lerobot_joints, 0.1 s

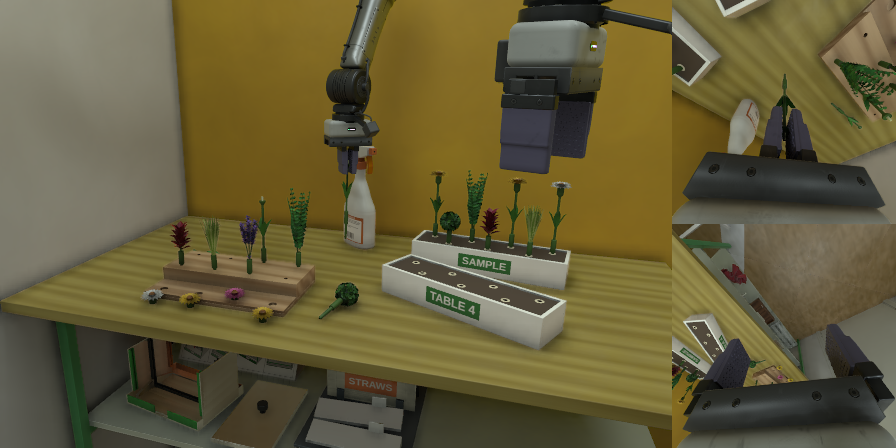R joints 76 -3 -99 50 -96 75 -125, 605 57 387, 0 0 -100, 0 -100 0, 94. L joints -36 92 -53 120 3 -29 53, 52 482 247, -1 0 -100, -58 -82 0, 9. Torso joints 722. Base. Camera 753 -421 454, -60 74 -28, 78 63 1
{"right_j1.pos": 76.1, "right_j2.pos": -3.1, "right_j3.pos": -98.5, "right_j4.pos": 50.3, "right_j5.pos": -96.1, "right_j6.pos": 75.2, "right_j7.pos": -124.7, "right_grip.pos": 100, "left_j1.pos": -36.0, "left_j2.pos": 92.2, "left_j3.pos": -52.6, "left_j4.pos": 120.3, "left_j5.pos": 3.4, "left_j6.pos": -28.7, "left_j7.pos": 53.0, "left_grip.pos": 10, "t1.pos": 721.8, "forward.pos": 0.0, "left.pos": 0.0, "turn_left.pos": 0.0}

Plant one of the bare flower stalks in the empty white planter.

{"right_j1.pos": 76.1, "right_j2.pos": -3.1, "right_j3.pos": -98.5, "right_j4.pos": 50.3, "right_j5.pos": -96.0, "right_j6.pos": 75.2, "right_j7.pos": -124.8, "right_grip.pos": 100, "left_j1.pos": -33.3, "left_j2.pos": 91.8, "left_j3.pos": -46.7, "left_j4.pos": 115.2, "left_j5.pos": 24.2, "left_j6.pos": -25.6, "left_j7.pos": 36.9, "left_grip.pos": 0, "t1.pos": 721.8, "forward.pos": 0.0, "left.pos": -0.1, "turn_left.pos": 0.0}
